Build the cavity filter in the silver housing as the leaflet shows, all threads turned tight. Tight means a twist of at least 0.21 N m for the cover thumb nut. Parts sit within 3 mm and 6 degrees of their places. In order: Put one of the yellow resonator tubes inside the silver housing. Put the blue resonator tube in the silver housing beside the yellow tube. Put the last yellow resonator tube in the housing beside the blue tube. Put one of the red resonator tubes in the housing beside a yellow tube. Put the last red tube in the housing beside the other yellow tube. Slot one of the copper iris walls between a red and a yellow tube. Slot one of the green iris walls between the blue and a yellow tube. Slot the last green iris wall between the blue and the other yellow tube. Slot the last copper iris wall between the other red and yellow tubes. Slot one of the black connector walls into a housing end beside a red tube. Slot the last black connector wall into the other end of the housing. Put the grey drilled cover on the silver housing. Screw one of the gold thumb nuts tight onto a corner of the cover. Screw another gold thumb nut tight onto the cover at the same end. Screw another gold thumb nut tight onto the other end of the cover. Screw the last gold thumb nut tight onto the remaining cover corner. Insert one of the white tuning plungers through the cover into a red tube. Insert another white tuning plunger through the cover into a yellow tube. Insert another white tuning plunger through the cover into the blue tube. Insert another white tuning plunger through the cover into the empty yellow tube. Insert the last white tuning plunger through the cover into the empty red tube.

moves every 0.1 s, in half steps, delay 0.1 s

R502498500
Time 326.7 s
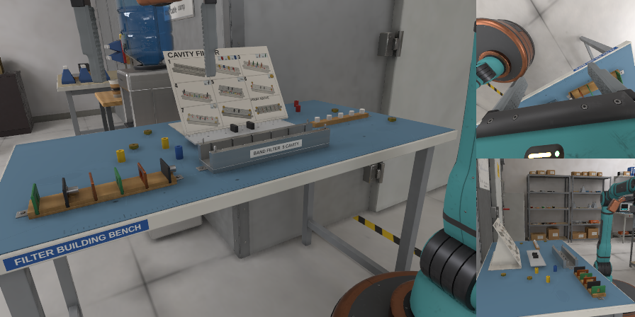C521 R476510341500600500401500485110

R497502509
R489510522500498500460
R475520549500494500460
R461532575500492500460
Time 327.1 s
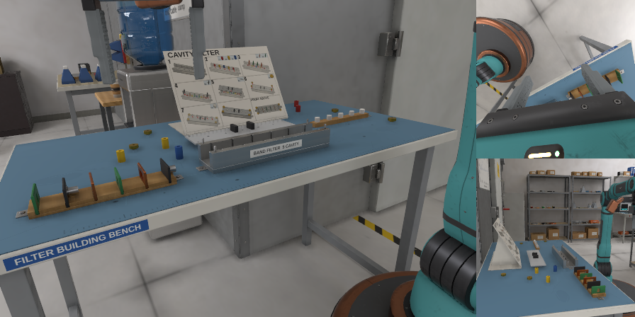C521 R475511343500600500401500485078

R450542595500492500461
R446548606500492502500
R445548610500492502500
R443548610502490502500
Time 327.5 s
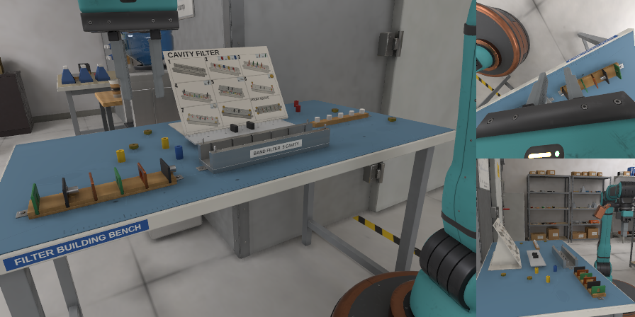C521 R466519360500600499402500479030

R443548610502490500500
R441548611502492500500
R443548610502492502500
R443548610502492502500
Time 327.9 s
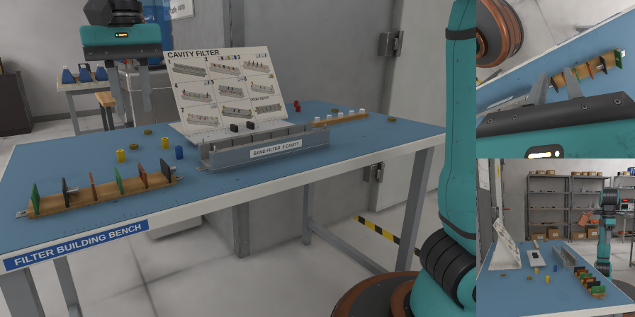C521 R455528381501600499403501474030

R442548608500490502500
R442548608500490502500
R442548608502492502500
R443548610502492502500
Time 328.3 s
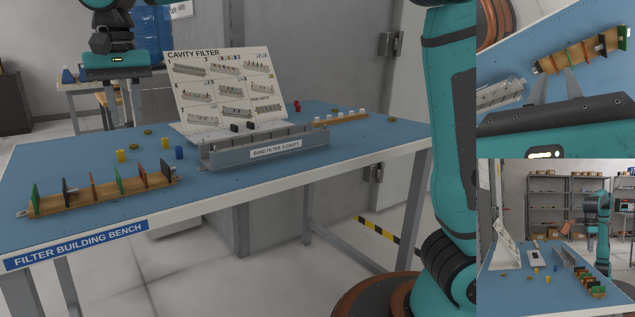C521 R444537401500600499405500468030

R442548608502492500500
R442548608500492500500
R442548608500492500500
R443548610502490502500
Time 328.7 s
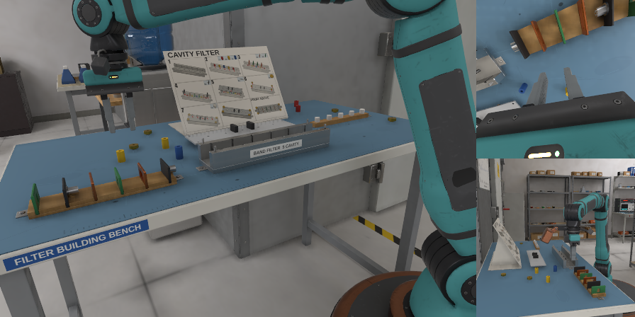C521 R433546421501600499407500463030

R444548608502490502500
R446548604502490502500
R454546590500492502500
R461546573500492502500
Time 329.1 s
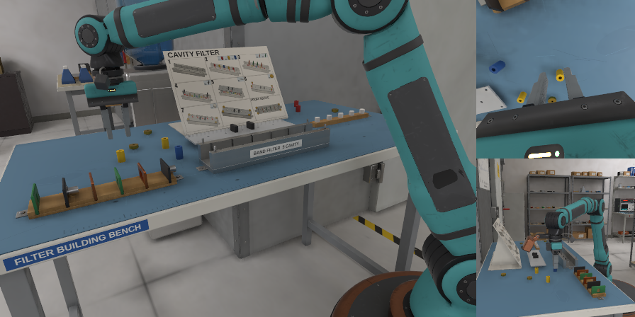C521 R423556440500600500410500457030

R475540547500492500500
R488534524502494500500
R497522509
hold
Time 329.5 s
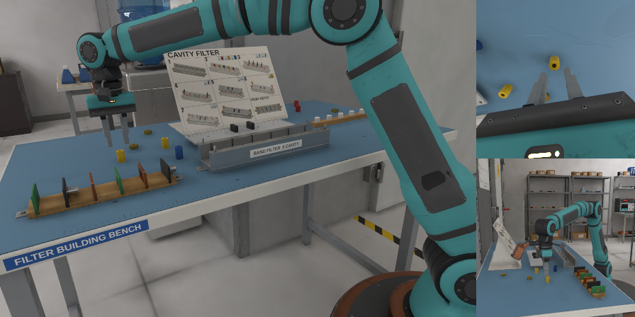C521 R418564449501600500411500454030

hold
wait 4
R503494495
hold
hold
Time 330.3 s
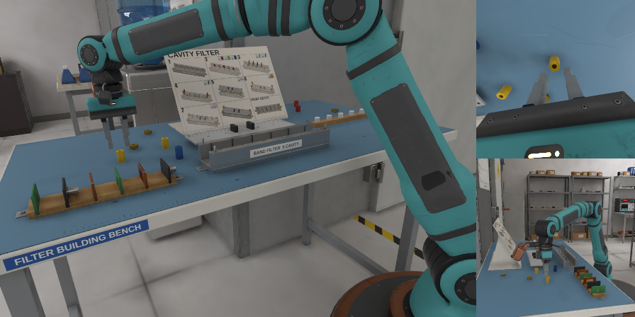C521 R418564449500600500411500453030

hold
hold
R503488495500498500500
R505478493
R508472487500498502500
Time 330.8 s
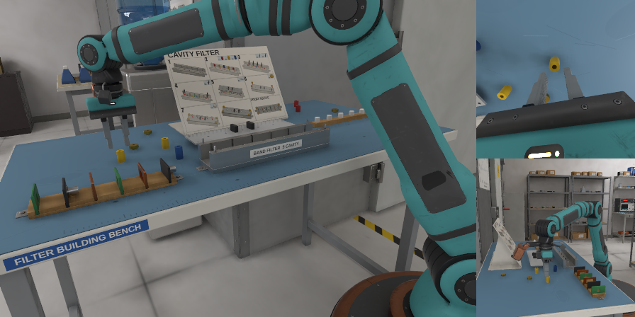C521 R419564449500600500412500453030

R510476484500498502500
R508490487
R505502493
R502506498
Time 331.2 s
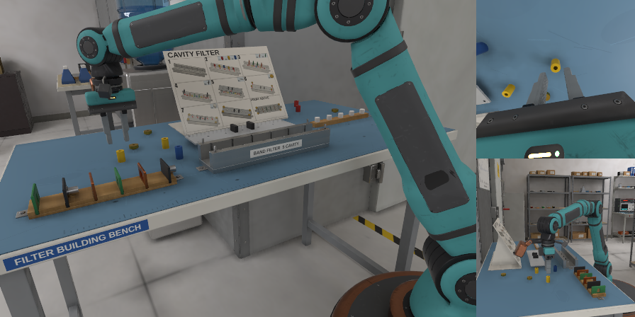C521 R420560446500600500412500452030

R502502500
hold
hold
hold
R502508498
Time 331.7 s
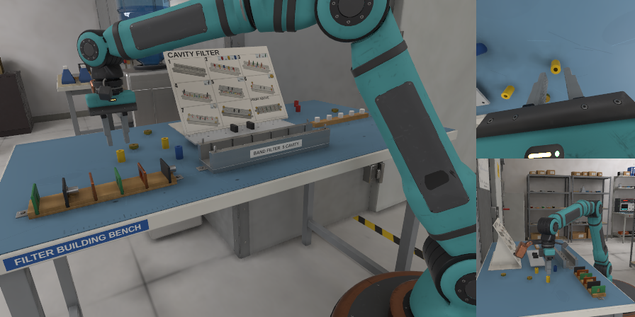C521 R420561446500600500412500452030

R502522498
R502534498
R502536500
R502528500
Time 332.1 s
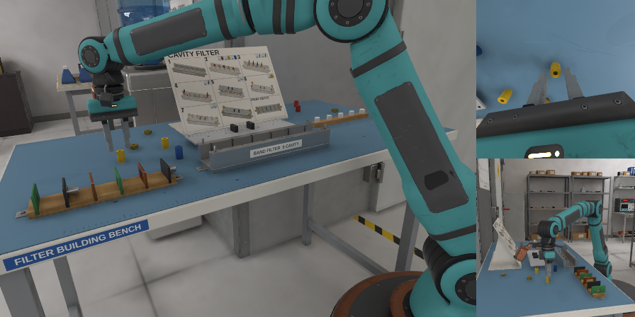C521 R420566446500600500412500452030

R502518500
R502508498
hold
hold
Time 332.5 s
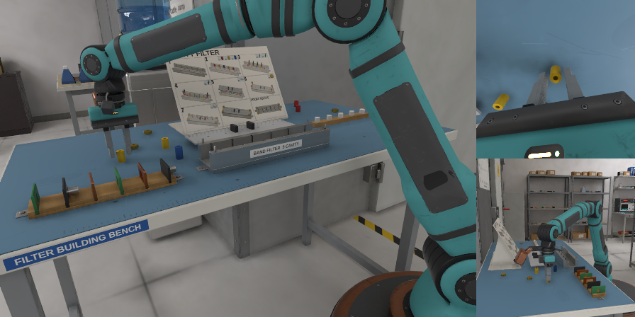C521 R420570446500600500412500452030

R504496497500500500469
hold
hold
R502498500
R502494500
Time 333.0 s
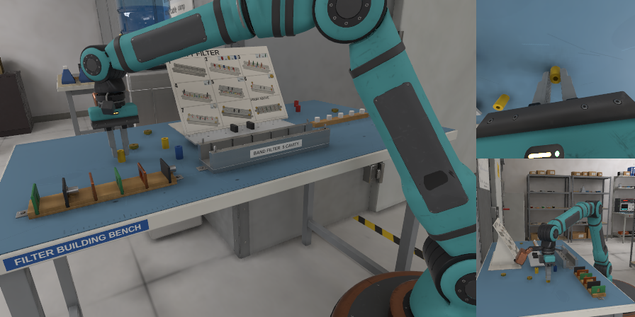C521 R420570446500600500412500452017

R504482499
R510466498
R534444497
R562432496
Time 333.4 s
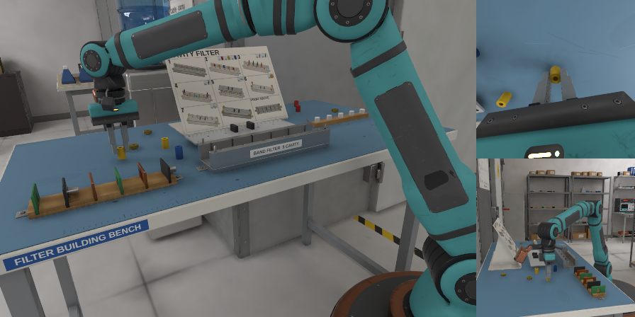C521 R421566446500600500412500452017

R590430496
R607440497
R617454495
R623462494
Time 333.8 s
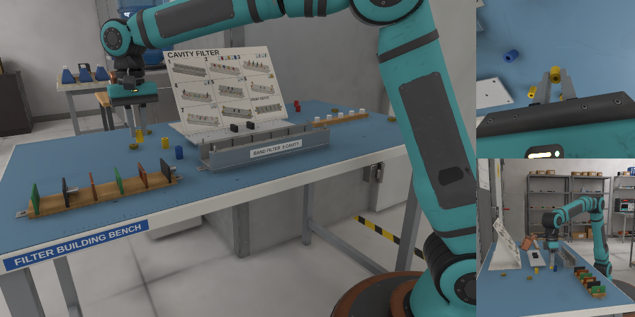C521 R437555446499600500412499452017

R625468494
R625468496
R625470494
R625472494
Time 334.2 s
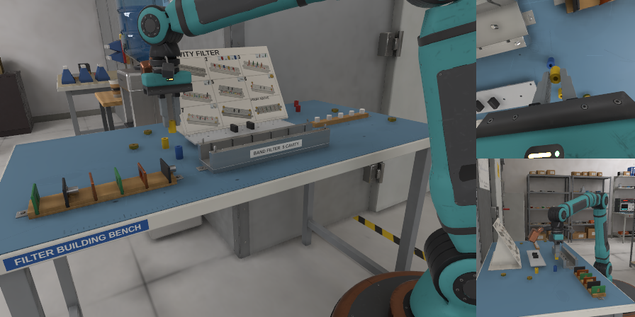C521 R459550445499600500412499452017

R627478494
R627484496
R627494496
R623506496
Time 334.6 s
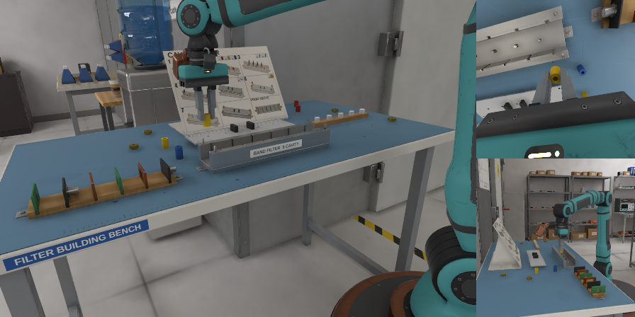C521 R481547445499600500412499452017

R612528494
R596546495
R566558495
R540558498
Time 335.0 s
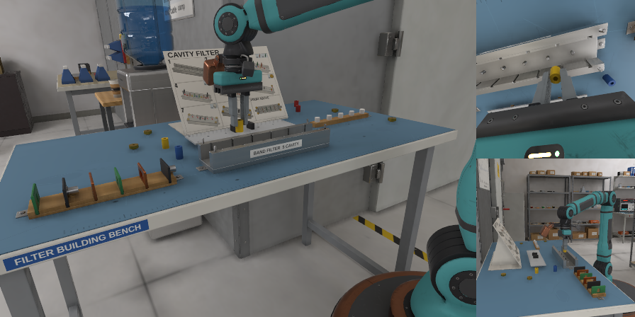C521 R501552444499600500412499452017

R518550499
R508534499
R504516497
R502504498
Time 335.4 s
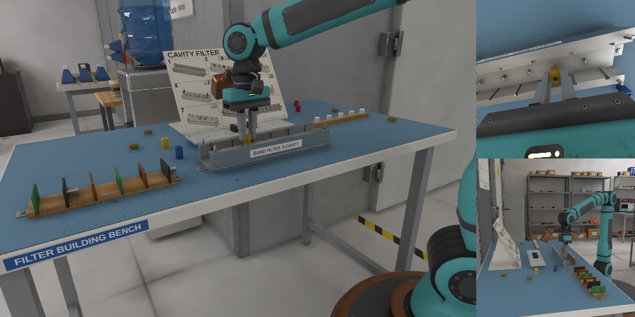C521 R504561444500600500412500452017

hold
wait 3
R502500498
R501502496
R503506495
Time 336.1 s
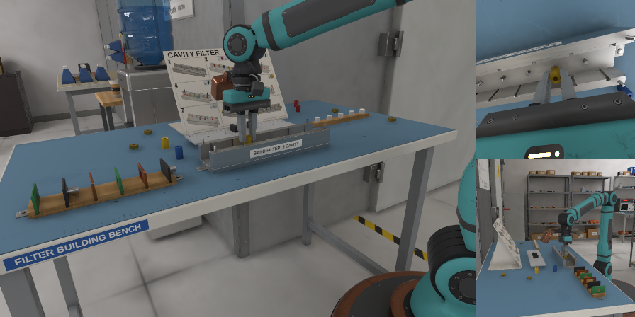C521 R504562444500600500412500452017

R504508497
R502510500
R502510500
R502510500
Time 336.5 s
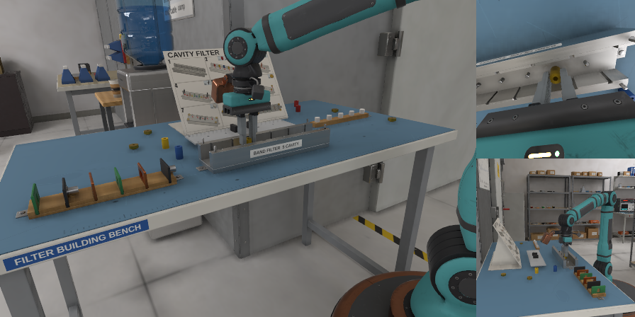C521 R504564444500600500412500452017

R502510498
R502510498
R502510498
R502506500
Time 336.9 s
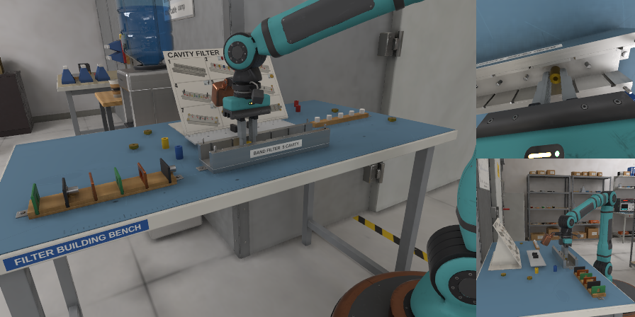C521 R504566444500600500412500452017

R502502500
hold
hold
R502500498500500500513
hold
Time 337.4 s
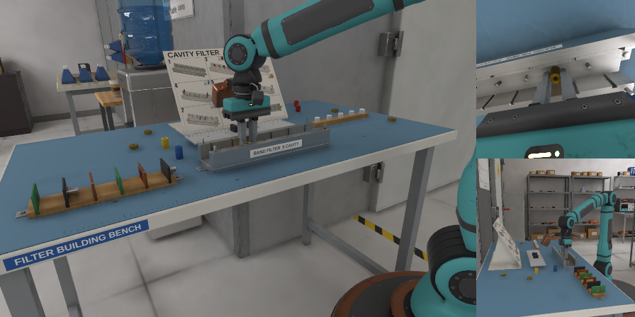C521 R504567444500600500412500452017

hold
hold
R502490500
R502476500
R500452500
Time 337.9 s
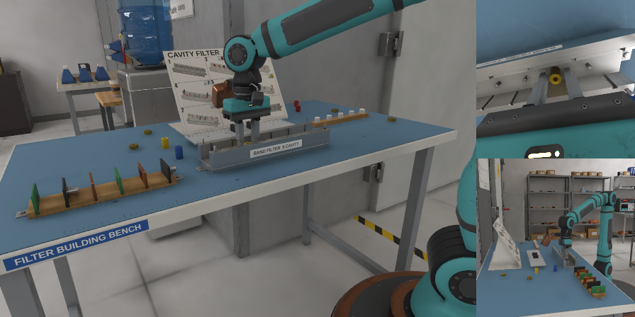C521 R504567444500600500412500452030

R496424499
R476416500
R442428503
R410458508
